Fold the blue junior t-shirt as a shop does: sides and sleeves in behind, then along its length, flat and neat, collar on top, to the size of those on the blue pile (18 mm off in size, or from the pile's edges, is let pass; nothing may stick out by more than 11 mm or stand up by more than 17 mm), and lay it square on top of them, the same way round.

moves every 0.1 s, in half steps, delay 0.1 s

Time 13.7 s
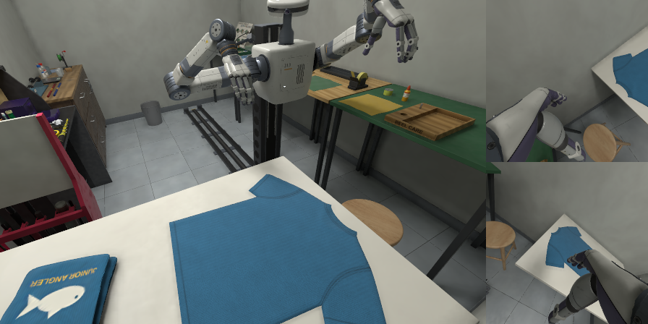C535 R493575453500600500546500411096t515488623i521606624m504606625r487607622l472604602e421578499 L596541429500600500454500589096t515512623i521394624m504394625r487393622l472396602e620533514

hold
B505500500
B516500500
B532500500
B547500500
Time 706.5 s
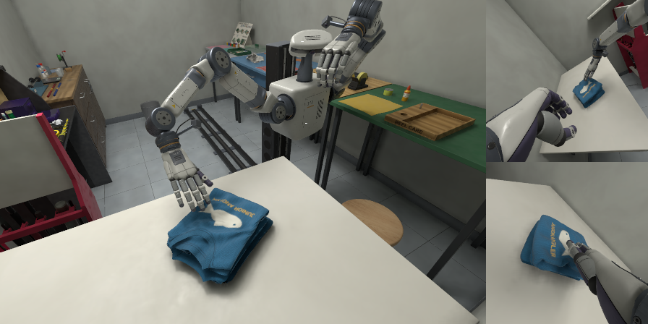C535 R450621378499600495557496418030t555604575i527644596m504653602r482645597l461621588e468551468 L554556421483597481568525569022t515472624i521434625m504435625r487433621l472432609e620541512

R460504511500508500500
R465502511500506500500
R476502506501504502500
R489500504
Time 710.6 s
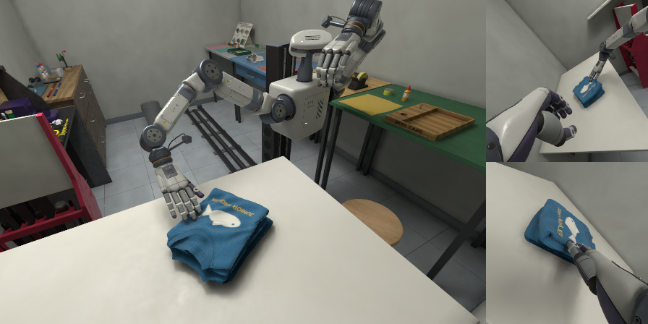C535 R442634378501599490561492422030t555604575i527644596m504653603r482645597l461621588e459561467 L554556421483597481568525569022t515472624i521434625m504435625r487433621l472432609e620541512

R489500488
R489500488
R490500487m499499501
R490502487m499499500
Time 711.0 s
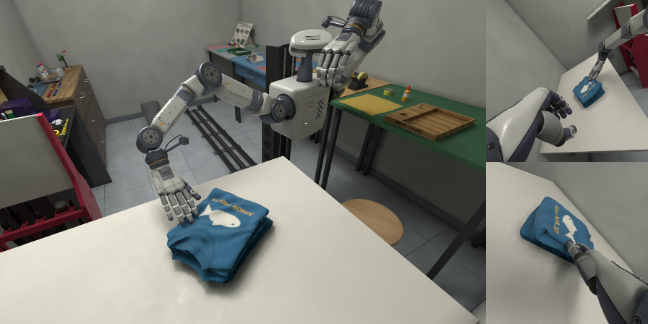C535 R440634375501599490561492422030t555604575i527644596m505653603r482645597l461621588e459563465 L554556421483597481568525569022t515472624i521434625m504435625r487433621l472432609e620541512

R490502490m499500499
R491502491m499499500
R493502492
R494502494m499500499
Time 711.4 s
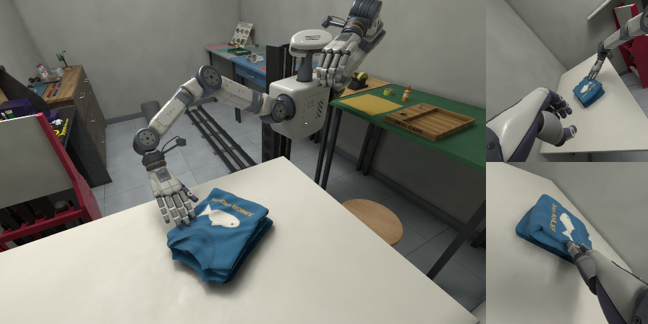C535 R439634373501599490562492422029t555604575i527644596m505651605r482645597l461621588e458565463 L554556421483597481568525569022t515472624i521434625m504435625r487433621l472432609e620541512

R496502497502500499500m498504493l500499501
Rm498501497l499502497
R499502498m497504492
Rm498502494
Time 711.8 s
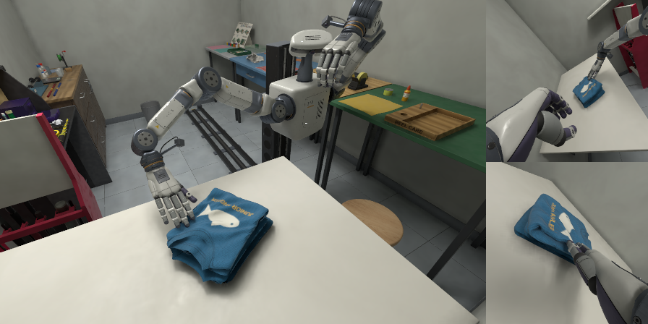C535 R438634373501599490562491422029t555604575i527644596m505652605r482645597l461620589e458566462 L554556421483597481568525569022t515472624i521434625m504435625r487433621l472432609e620541512

Rm498505490
Rm500503495
Rm501502499
Rm501501501
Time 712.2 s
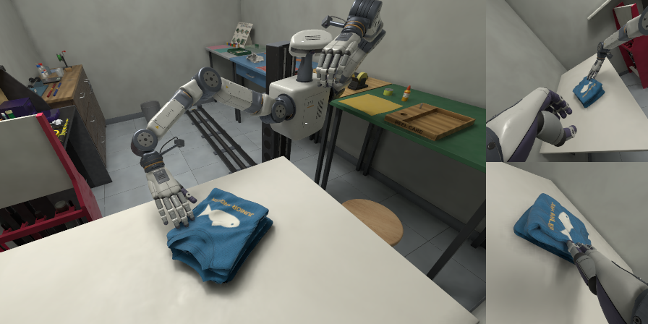C535 R438634373501600490562492422031t555604575i527644596m503656596r482645597l460621588e458566462 L554556421483597481568525569022t515472624i521434625m504435625r487433621l472432609e620541512

Rm501500502
R498500497m501497504
R496500493m500496505
R494502490m500497504
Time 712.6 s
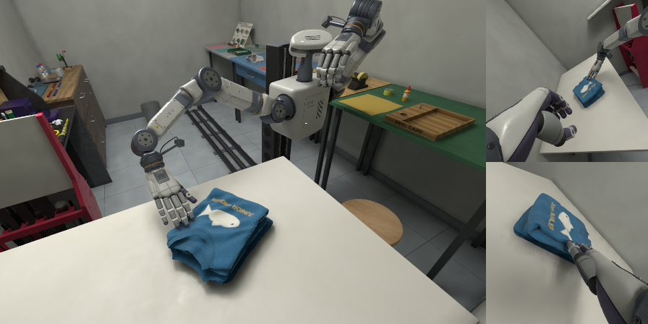C535 R438634373501600490562492422031t555604575i527644596m504656598r482645597l460621588e458566461 L554556421483597481568525569022t515472624i521434625m504435625r487433621l472432609e620541512

R493502488
R490500487
R489500485
R489500485m500499501
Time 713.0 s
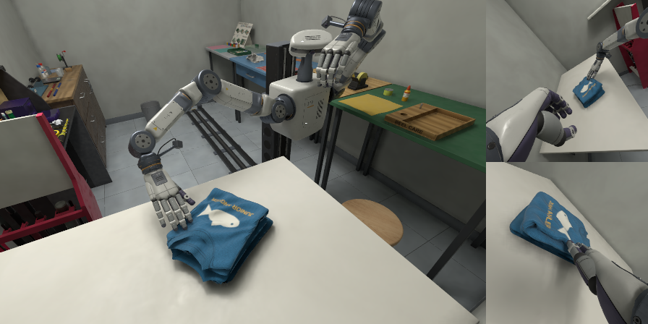C535 R436634370501600490562492422030t555604575i527644596m504654601r482645597l460621588e458569459 L554556421483597481568525569022t515472624i521434625m504435625r487433621l472432609e620541512

R492502486
R493500488
R495500491
R497488495
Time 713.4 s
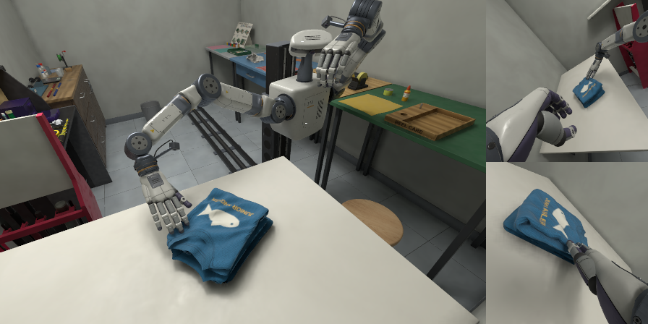C535 R435634368501600490562492422030t555604575i527644596m505653602r482645597l460621588e458571456 L554556421483597481568525569022t515472624i521434625m504435625r487433621l472432609e620541512

R497474499
R498464505
R501462511
R508464523500498500500
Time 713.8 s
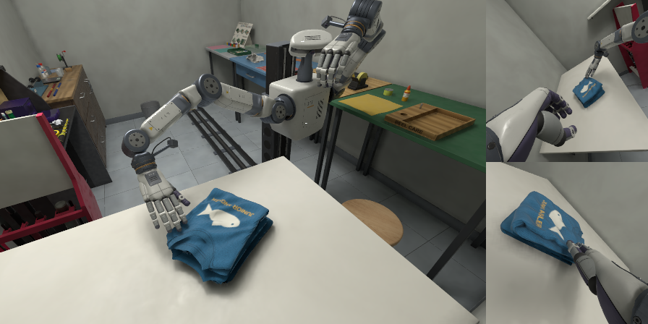C535 R434630368501600490562492422030t555604575i527644596m505653602r482645597l460621588e458570456 L554556421483597481568525569022t515472624i521434625m504435625r487433621l472432609e620541512

R513466536502496499500
R521470550502494499500
R527476556501492497500
R528486558501492497500
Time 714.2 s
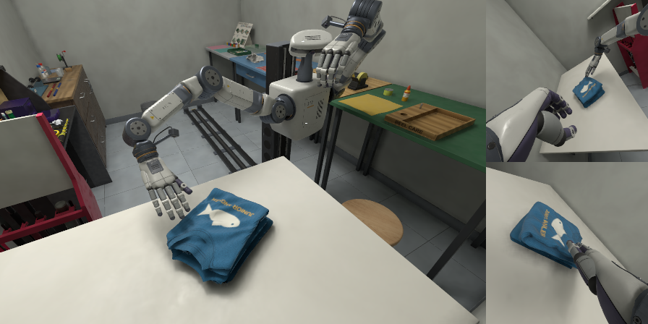C535 R437624374502600491563492423030t555604575i527644596m505653602r482645597l460621588e460564462 L554556421483597481568525569022t515472624i521434625m504435625r487433621l472432609e620541512

R528494558502492499500
R527500553502492499500
R528500551500492500500
R526500547500492500500
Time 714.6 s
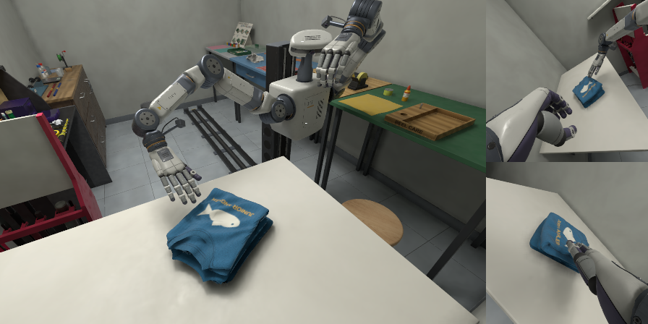C535 R442622384503600492567492426030t555604575i527644596m505653602r482645597l460621588e460557472 L554556421483597481568525569022t515472624i521434625m504435625r487433621l472432609e620541512

R524500546500492500500
R522502540502492499500
R519502533502494499500
R512502521
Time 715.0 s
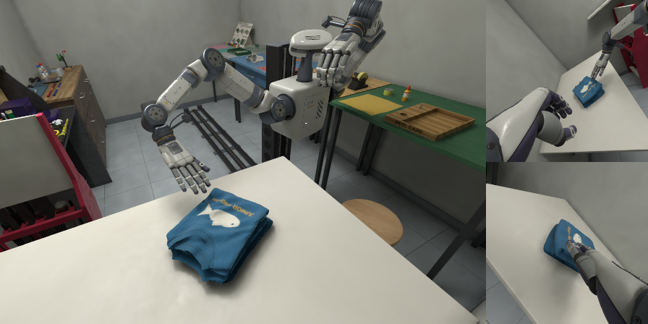C535 R447622393503600491571492430030t555604575i527644596m505653602r482645597l460621588e461554480 L554556421483597481568525569022t515472624i521434625m504435625r487433621l472432609e620541512

hold
hold
hold
hold
R504504500499498498500
